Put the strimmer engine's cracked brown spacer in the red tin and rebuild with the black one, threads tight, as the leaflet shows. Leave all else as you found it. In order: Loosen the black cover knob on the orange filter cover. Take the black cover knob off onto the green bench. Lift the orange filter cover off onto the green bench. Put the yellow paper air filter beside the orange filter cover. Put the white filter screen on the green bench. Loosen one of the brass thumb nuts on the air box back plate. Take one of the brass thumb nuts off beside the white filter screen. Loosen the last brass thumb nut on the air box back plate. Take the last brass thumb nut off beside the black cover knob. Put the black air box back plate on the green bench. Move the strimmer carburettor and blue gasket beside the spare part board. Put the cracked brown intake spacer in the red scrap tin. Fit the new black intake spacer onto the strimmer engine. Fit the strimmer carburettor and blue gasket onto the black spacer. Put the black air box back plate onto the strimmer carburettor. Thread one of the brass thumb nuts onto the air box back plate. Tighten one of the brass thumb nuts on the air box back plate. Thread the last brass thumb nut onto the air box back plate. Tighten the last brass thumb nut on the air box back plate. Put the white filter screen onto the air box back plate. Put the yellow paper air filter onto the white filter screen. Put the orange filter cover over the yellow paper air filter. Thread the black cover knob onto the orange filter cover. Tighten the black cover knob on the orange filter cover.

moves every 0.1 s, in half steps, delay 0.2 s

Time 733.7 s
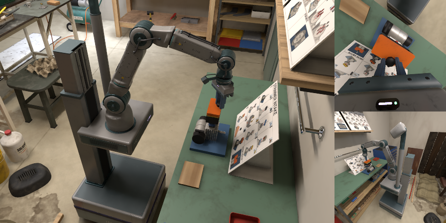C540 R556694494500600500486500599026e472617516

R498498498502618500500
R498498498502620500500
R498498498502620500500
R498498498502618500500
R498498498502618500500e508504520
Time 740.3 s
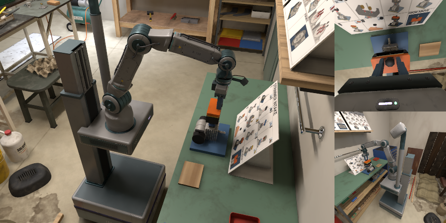C540 R556694494500600500468500405034e470618506

R500500500500500500488
hold
hold
hold
R500500498500516500494
R500500498500548500500
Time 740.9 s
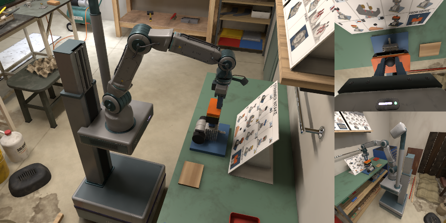C540 R556694494500600500468500405027e470618506

R500500498500580500500
R500500498500602500500
R500500498500614500500e504498520
R500500498500618500500
R500500498500620500500
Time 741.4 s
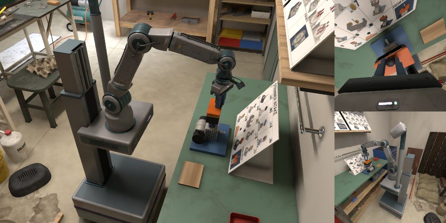C540 R556694494500600500425500434026e470618508

R500500498500620500500
R500500498500618500500
R500500498500618500500
R498500498502620500500
R498500498502620500500
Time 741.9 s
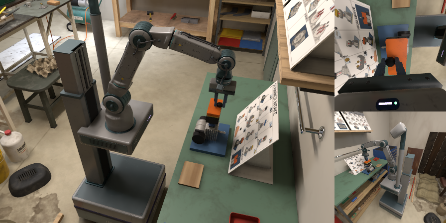C540 R556694494500600500406500535026e471617512

R498500498500618502500
R498500498500618502500
R498500498502620502500
R498500498502620502500
R498500498502618502500
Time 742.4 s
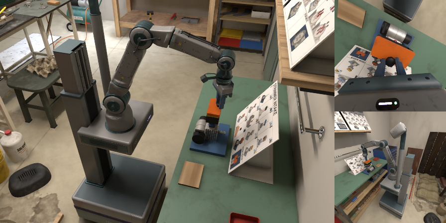C540 R556694494501600500499500600026e472617516

R498500500502618502500
R498500500502620500500
R498500500500620500500
R498500498500620500500
R498500498500618500500e508504520
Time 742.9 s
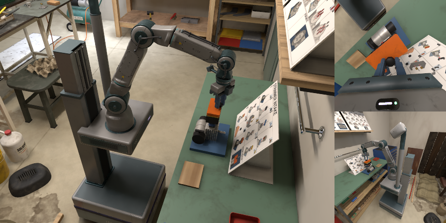C540 R556694494500600500588500547026e473618519

R498500498502618502500
R498500498502620502500
R498500498500620502500
R498500498500618502500
R498500500500618502500
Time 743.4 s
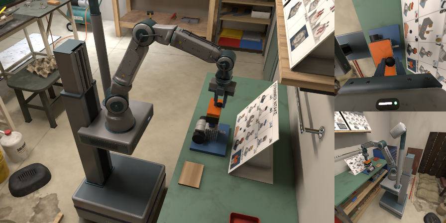C540 R556694494501600501588500452026e474618523

R498500500500620502500
R498500500502612502500
R498498500502598502500
R498498500502572502500
R498498500502536502500e508504512
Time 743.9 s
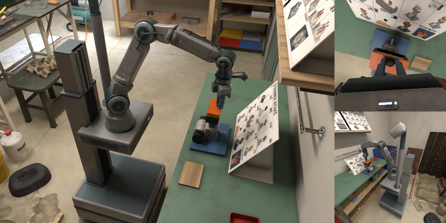C540 R556694494501600500500500400026e475619528

hold
hold
hold
R498498498502500500510
R498498498502500500508
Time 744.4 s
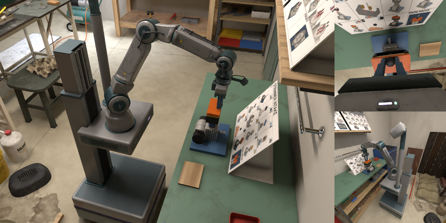C540 R556694494500600500468500405026e476620530

R500500500
hold
R500500500500484500500
R500500500500452500500
R500500500500420498500
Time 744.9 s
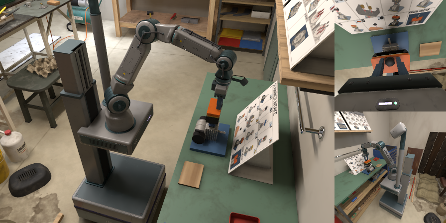C540 R556694494500600500467500405034e477620530

R500500500500398498500
R500500500500386500500
R500500500500382500500
R500500500500382498500
R498500500500382498500
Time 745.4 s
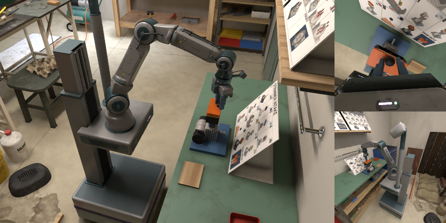C540 R556694494500600500539500408034e475619526

R500500500500382500500
R500500500500382500500
R500500500500380498500
R500500500500380498500
R500500500500382500500
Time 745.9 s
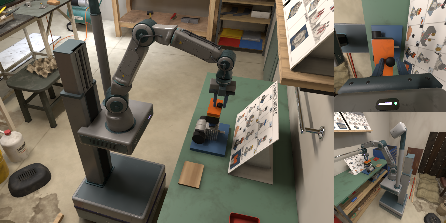C540 R556694494500600500600500492034e474618522

R500500500500382500500
R500500500500382500500
R500500500500382500500
R500500498500380498500
R500498498500380498500
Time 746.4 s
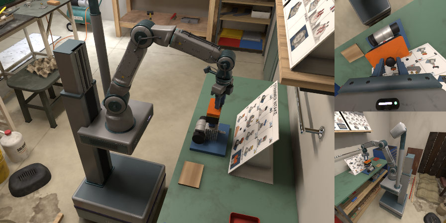C540 R556694494500600500553500585034e472617518

R500498500500382500500
R500500502500382500500
R500502500500382500500
R500500498500382498500
R500500500500380498500
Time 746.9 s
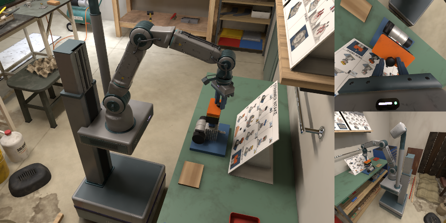C540 R556694494500600501449500586034e472617514

R500500500500380500500
R500500500498382500500
R500500500500382498500
R498498500500382498500
R500498500500382500500
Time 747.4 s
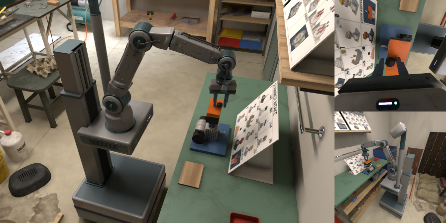C540 R556694494500600500401500484034e471617510

R500500500500388500500
R500502498500400500500e500500494
R500500500500428500500
R502500502500464500500
hold
